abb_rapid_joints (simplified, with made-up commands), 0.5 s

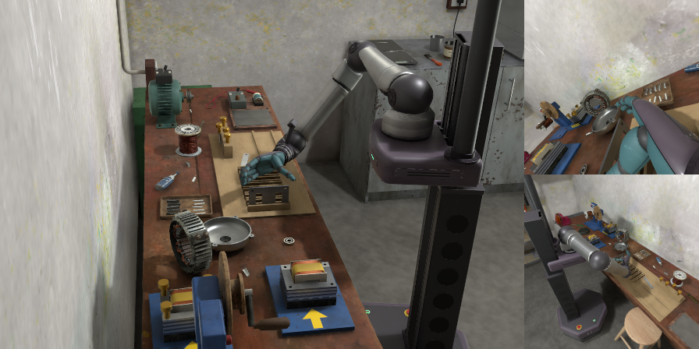R joints 74 89 40 94 33 56 -71, 438 -28 107, -18 96 -21, 97 20 10, 96, tips 14 -25 115, 21 121 115, 4 121 116, -12 121 112, -28 117 93. Torso joints 736. Base. Camera 387 1650 994, 4 -89 -46, -100 -5 2
MoveAbsJ [73.8,89.3,39.7,94.3,33.2,55.6,-71.2], v10, fine, tool0;
g_MoveTo 96.0;
Set_thumb [14.3,-25.5,114.7];
Set_index [20.7,120.5,114.8];
Set_middle [4.0,120.9,116.3];
Set_ring [-12.0,121.0,112.3];
Set_little [-28.0,116.6,92.7];
Set_torso [735.5];
Set_base [0.0,0.0,0.0];

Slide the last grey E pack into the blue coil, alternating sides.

MoveAbsJ [72.0,95.2,38.7,92.5,32.3,52.9,-74.8], v100, fine, tool0;
Set_thumb [14.9,-26.2,114.1];
Set_index [20.8,120.3,114.9];
Set_middle [4.0,120.8,116.4];
Set_ring [-12.1,121.3,111.9];
Set_little [-28.1,117.9,91.0];
Set_base [0.1,-0.1,0.0];
